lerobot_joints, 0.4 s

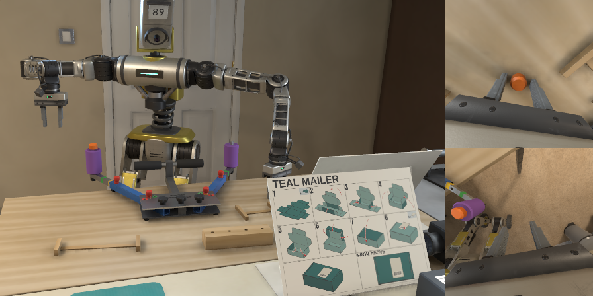R joints 80 77 -73 125 92 -97 33, 343 -308 213, 1 0 -100, 26 -96 0, 46. L joints 48 86 -79 83 91 -59 51, 326 553 13, -1 0 -100, 82 -57 0, 48. Torso joints 420. Base. Camera 1987 640 670, -94 -17 -28, -18 98 4
{"right_j1.pos": 80.2, "right_j2.pos": 77.0, "right_j3.pos": -73.0, "right_j4.pos": 125.4, "right_j5.pos": 92.0, "right_j6.pos": -96.8, "right_j7.pos": 32.9, "right_grip.pos": 42, "left_j1.pos": 48.0, "left_j2.pos": 86.0, "left_j3.pos": -79.1, "left_j4.pos": 83.1, "left_j5.pos": 91.1, "left_j6.pos": -59.3, "left_j7.pos": 51.4, "left_grip.pos": 44, "t1.pos": 419.9, "forward.pos": 0.0, "left.pos": 0.0, "turn_left.pos": 0.0}

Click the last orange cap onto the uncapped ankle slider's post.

{"right_j1.pos": 80.2, "right_j2.pos": 77.0, "right_j3.pos": -73.0, "right_j4.pos": 125.4, "right_j5.pos": 92.0, "right_j6.pos": -96.8, "right_j7.pos": 32.9, "right_grip.pos": 42, "left_j1.pos": 48.0, "left_j2.pos": 86.1, "left_j3.pos": -79.0, "left_j4.pos": 83.1, "left_j5.pos": 91.1, "left_j6.pos": -59.4, "left_j7.pos": 51.4, "left_grip.pos": 19, "t1.pos": 419.9, "forward.pos": 0.0, "left.pos": 0.0, "turn_left.pos": 0.0}
